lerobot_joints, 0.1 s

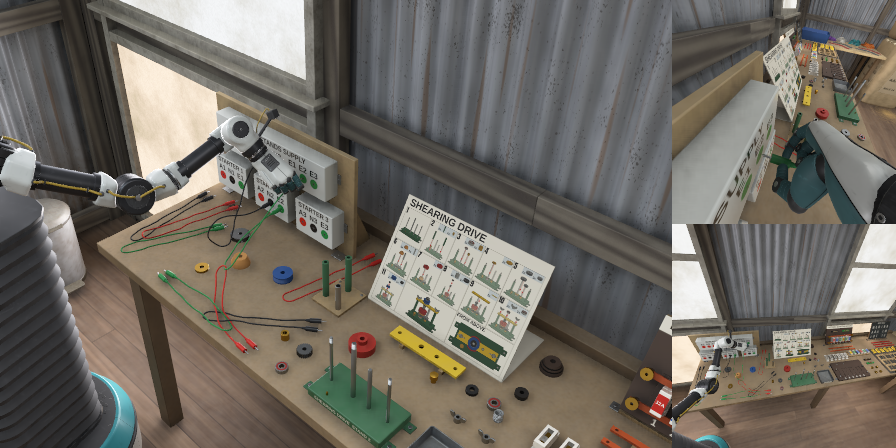R joints 50 32 57 -13 -84 94, 567 -628 221, 44 -9 -89, -29 -96 -4, 1, tips 19 36 106, 19 58 107, 6 45 63, -10 43 56, -22 42 50. Torso joints 397. Base. Camera -724 -1572 1271, 68 43 -59, 53 -85 0
{"j1.pos": 50.3, "j2.pos": 31.9, "j3.pos": 56.6, "j4.pos": -13.2, "j5.pos": -84.0, "j6.pos": 93.9, "grip.pos": 1, "thumb_x.pos": 18.8, "thumb_y.pos": 35.7, "thumb_z.pos": 105.8, "index_x.pos": 19.4, "index_y.pos": 58.0, "index_z.pos": 106.7, "middle_x.pos": 6.4, "middle_y.pos": 44.9, "middle_z.pos": 62.5, "ring_x.pos": -9.8, "ring_y.pos": 42.9, "ring_z.pos": 55.6, "little_x.pos": -22.0, "little_y.pos": 42.0, "little_z.pos": 50.2, "t1.pos": 396.6, "forward.pos": 0.0, "left.pos": 0.0, "turn_left.pos": 0.0}

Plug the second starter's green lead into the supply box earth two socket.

{"j1.pos": 48.8, "j2.pos": 32.4, "j3.pos": 58.7, "j4.pos": -12.4, "j5.pos": -85.0, "j6.pos": 94.1, "grip.pos": 0, "thumb_x.pos": 18.9, "thumb_y.pos": 44.2, "thumb_z.pos": 101.3, "index_x.pos": 20.2, "index_y.pos": 50.3, "index_z.pos": 102.7, "middle_x.pos": 6.3, "middle_y.pos": 45.3, "middle_z.pos": 62.7, "ring_x.pos": -10.0, "ring_y.pos": 42.5, "ring_z.pos": 56.1, "little_x.pos": -21.4, "little_y.pos": 42.0, "little_z.pos": 51.0, "t1.pos": 396.6, "forward.pos": 0.1, "left.pos": 0.0, "turn_left.pos": 0.0}
